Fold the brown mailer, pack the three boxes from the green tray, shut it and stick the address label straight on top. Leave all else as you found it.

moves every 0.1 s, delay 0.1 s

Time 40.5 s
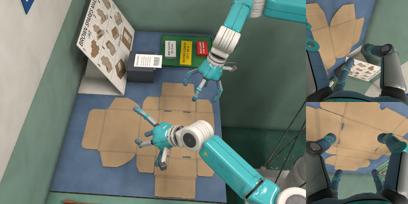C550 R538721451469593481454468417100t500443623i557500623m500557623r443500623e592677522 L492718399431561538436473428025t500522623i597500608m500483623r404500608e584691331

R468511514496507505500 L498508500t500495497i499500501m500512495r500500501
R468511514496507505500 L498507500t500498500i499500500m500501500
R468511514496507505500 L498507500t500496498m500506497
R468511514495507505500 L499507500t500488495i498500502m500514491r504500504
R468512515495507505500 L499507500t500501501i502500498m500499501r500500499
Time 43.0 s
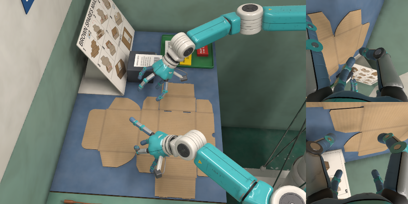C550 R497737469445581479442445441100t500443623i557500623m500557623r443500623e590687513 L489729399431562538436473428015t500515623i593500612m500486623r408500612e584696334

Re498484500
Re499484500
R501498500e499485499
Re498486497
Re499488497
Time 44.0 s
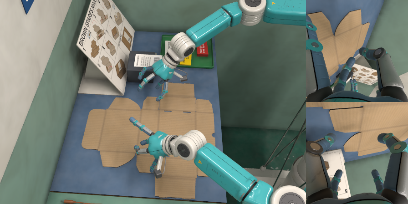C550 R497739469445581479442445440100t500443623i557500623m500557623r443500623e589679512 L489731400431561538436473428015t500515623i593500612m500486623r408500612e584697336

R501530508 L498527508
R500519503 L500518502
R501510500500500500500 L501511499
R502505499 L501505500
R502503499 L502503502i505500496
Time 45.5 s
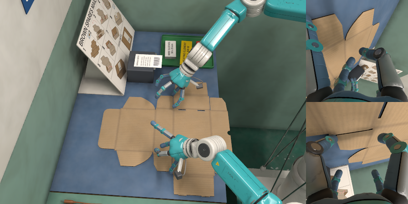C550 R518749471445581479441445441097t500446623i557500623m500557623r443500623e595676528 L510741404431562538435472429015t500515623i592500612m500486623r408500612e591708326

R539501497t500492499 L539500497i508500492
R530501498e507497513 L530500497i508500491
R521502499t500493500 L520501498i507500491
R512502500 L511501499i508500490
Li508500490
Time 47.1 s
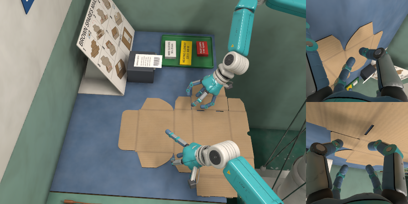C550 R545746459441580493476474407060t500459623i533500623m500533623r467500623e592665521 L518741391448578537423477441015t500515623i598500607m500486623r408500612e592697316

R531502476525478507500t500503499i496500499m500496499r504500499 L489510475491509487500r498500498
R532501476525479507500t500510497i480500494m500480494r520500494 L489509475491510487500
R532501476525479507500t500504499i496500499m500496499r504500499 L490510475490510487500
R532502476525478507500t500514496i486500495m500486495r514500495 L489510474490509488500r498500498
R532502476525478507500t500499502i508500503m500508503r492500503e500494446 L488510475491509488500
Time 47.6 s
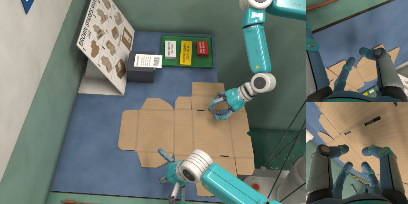C550 R562747446431573502518520404035t500472622i521500621m500521621r479500621e588661497 L512748376475593528410488458015t500515623i596500608m500486623r409500613e586693325

R530502477524480506500t500497502i508500503m500508503r492500503e505495443 L489510476491509488500
R524502482520484505500e506498455 L492508480492507491500r496500497
R517503489514489503500 L495506486494505493500
R509507494506494502500 L497500493
R504515498 Lr497500497
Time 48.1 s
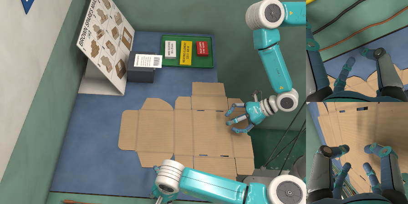C550 R574749437424565505541554426043t500471623i528500623m500528623r472500623e591661476 L508752366495598517404500472015t500515623i596500609m500486623r407500612e581690341

R501516499500500500500 Lr497500497
R500514500 Lr497500497
R501511500i501500500m500501500
R501509500 L501499503
Ri502500500 L502498515
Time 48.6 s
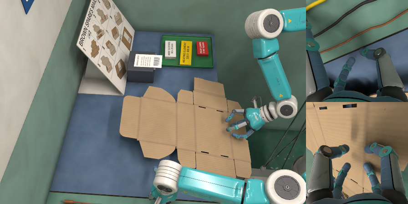C550 R574756436424564504541554427043t500471623i527500623m500528623r472500623e590667475 L508752366495598517404500471015t500515623i596500609m500486623r407500611e581690341

L503498530
L503498537
Ri503500501m500502501 L502499534
L501498520
R499499501 L501498507
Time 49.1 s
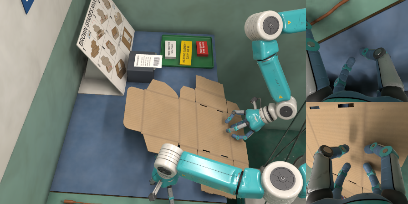C550 R574757436424564504542554427043t500471623i528500623m500528623r472500623e590668475 L508752381495598517404500471015t500515623i596500609m500486623r407500611e579691349

R491495501m500502500
R481491501m500502500
R476489501
R475490501m500501500
R474495502m500499500e500494505
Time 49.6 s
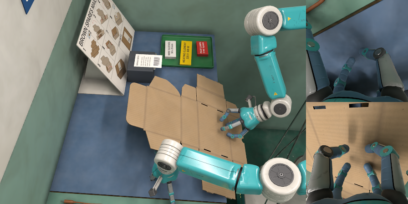C550 R568755437424565504542554427045t500471623i529500623m500530623r472500623e590665478 L508752382495598517404500471015t500515623i596500609m500486623r407500611e579691349

R474501502 L501499500
R480504502 L503495501505501501500r495500495
Ri507500504 L507488503509502503500
Ri509500504m500507503 L516479505511503503500r496500497e510498458
Ri510500505m500508504 L524471508510505502500r496500496
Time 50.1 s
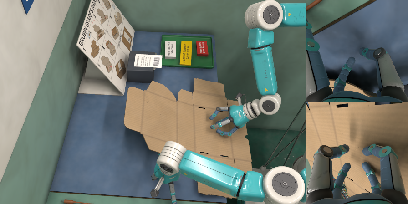C550 R559753437424565504542554427039t500471623i523500621m500524621r472500623e590662480 L511749383493596525404500473015t500515623i596500609m500486623r406500611e582692337

R495506502i511500505m500509504 L528465508502510501500
Ri512500505m500510504 L529463506493514499500
Ri514500505m500511504 L531465506488516498500r496500496
Ri515500505m500512504 L534471507485516498500r496500496
Ri516500505m500514504 L535482506483514499500
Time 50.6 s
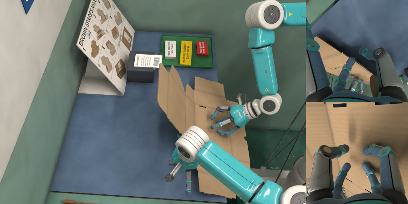C550 R560752437424565504542554427039t500471623i523500621m500523621r472500623e590662480 L526733385497597522400499491015t500515623i596500609m500486623r407500611e583685328

Ri517500506m500515505 L533493505481512500500
Ri518500505m500515504 L527503505480510501500r496500497
Ri518500504m500515504 L520509506480509501500r496500496
Ri517500503 L514511505482506501500r497500497e493495521
L510511503486504502500r498500498
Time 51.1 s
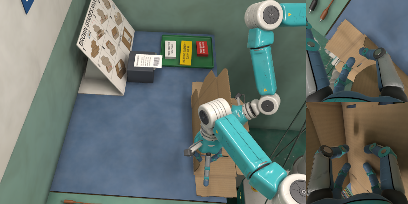C550 R558753437424565504542554427043t500471623i527500624m500527624r472500623e590662480 L542731388498599488401500511015t500515623i596500609m500486623r402500606e581679333

Ri517500502m500514502 L505507501492502501500r496500496
Ri517500502
hold
Ri517500502 Lr499500499
Ri518500502 L500500500499500500500
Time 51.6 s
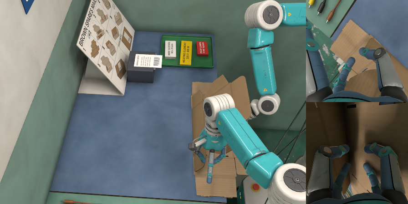C550 R558752437424564504541554427043t500471623i528500624m500528624r472500623e590662480 L544734388496597475401500514015t500515623i596500609m500486623r401500606e580678337

L503503501497500500500r499500500
L505505501494500501500
Ri518500501m500513501 L504504501r502500502
L499501501499501500500
Rm500513501 L489497498505500499500
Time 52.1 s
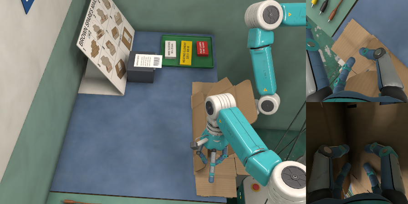C550 R558752437423564504541554427044t500471623i528500623m500529623r472500623e590662480 L545735388496595470401500514015t500515623i596500609m500486623r401500606e580678339

L479495497510498499500r501500501
L473497496512498498500r501500501
L471502497512498498500
Ri517500503 L470508496509498499500
L473512495507498500500
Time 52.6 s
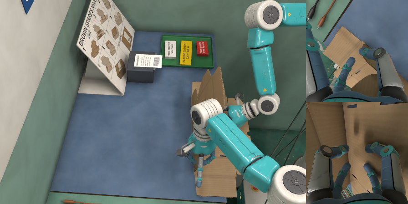C550 R558752437423564504541554427044t500471623i529500623m500529623r472500623e590662480 L534735387499599487401500511015t500515623i596500609m500486623r404500608e580680337

Rm500512503 L478514493504499500500r501500500
L482513491r500500499
L486512486498500501500r498500498
L491511480496500501500
L495512476496500501500r497500497
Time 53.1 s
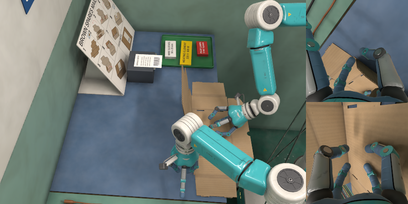C550 R558752437423564504541554427044t500471623i529500623m500529623r472500623e590662480 L523743381499600491400500509015t500515623i596500609m500486623r406500611e580684341

L498512475496500501500r497500497
Ri516500503m500511503 L499507484r498500498
L500501495499500500500r497500497
hold
Rm500511502
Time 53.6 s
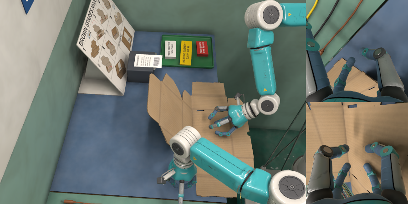C550 R558752437423564504541554427044t500471623i529500623m500529624r472500623e590662480 L522747373499599486400500509015t500515623i596500609m500486623r406500611e581686337

hold
hold
hold
L499500501
Rm500510502
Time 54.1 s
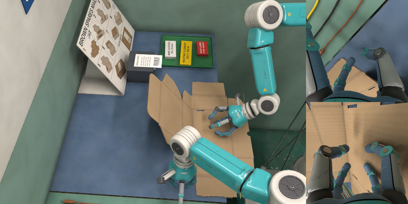C550 R558752437423564504541554427044t500471623i529500623m500529624r472500623e590662480 L522747373499599486400500509015t500515623i596500609m500486623r406500611e581686338

Ri515500503
hold
Rm500510501
L500506500
Ri515500502 L500518499
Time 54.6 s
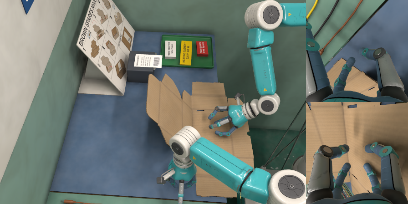C550 R558752437423564504541554427045t500471623i529500624m500529623r472500623e590662480 L521748373499599486400500509015t500515623i596500609m500486623r406500611e581686338

L502518498
Rm500509501 L506505496
L512491495499499500500
L520483496498498500500e504488480
L525479500497496500500r495500496
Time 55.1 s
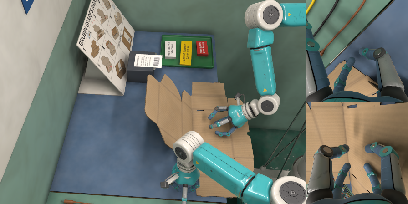C550 R558752437423564505541554427045t500471623i529500623m500529623r472500623e590662480 L527749371499599485400500508015t500515623i596500609m500486623r406500611e582686332

L527478506495494500500
Rm500508502 L527478514493491500500
L526480519492487500500r498500498
L525483524492483499500
L523486529492481498500r498500498e491489528
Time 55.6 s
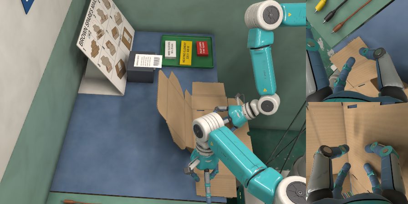C550 R558752437423564505541554427045t500471623i529500623m500529623r472500623e590662480 L541739378503596473401499486015t500515623i596500609m500486623r405500609e581681334

Ri514500502 L519491532493481497500e491484533
L513495531493483497500e492484538
L507498524495488498500
Rm500507502 L502499513498494499500
L498502491503501501500
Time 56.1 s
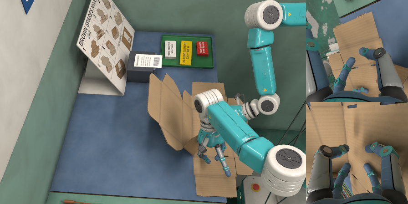C550 R558752437423564504541554427045t500471623i529500623m500529623r472500623e590662480 L548736392515593465408500461015t500515623i596500609m500486623r404500608e578676349

L494505465509509503500
R502504501t500494500i521500501m500514501r493500500 L504507453511508504500
R504499501i522500501m500515501 L525506460511501504500
R500495503500500491500i523500501m500516501 L540505469511495504500r501500501
R491494506500500476500i519500500r498500500 L546505471510492504500e531496444
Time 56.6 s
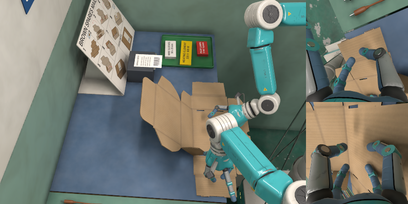C550 R558751437427568504544552427059t500466623i538500624m500538624r466500623e590659482 L556740373506598483406500466015t500515623i596500609m500486623r403500607e587677319

R485495507499500466500 L545506476509492504500
R484498506497500465500i507500500m500500499 L543507487508493503500
R484499504497500467500i490500500m500493499 L542508496507493503500
R485501505498499467500i485500500m500491499 L542509506506492503500
R486502505498499468500i486500499 L542510513505492502500
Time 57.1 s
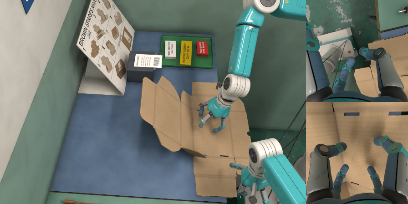C550 R550751441481598502565514425060t500465623i543500624m500539623r465500623e589660494 L579745368500600498412499452015t500515623i596500609m500486623r404500608e600677301

R493506503498499478500m500496500 L543510516505493500500
R499510500 L546509517505493497500
R501510500 L545508517504494494500
R501510501 L541510518504496492500
R500506501 L531522522505497495500
